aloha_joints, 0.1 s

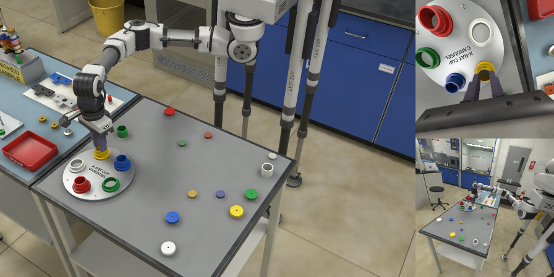R joints 65 93 -83 88 -87 96 -146, 767 -203 54, 2 0 -100, -18 -98 0, 22. Torso joints 523. Base. Camera 1393 579 972, -62 -39 -69, -53 85 0
[1.135, 1.630, -1.448, 1.534, -1.526, 1.682, -2.552, 0.20, 0.523, 0.000, 0.000, 0.000]

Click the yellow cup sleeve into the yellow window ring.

[1.132, 1.611, -1.469, 1.529, -1.537, 1.669, -2.556, 0.20, 0.521, 0.000, 0.000, 0.000]
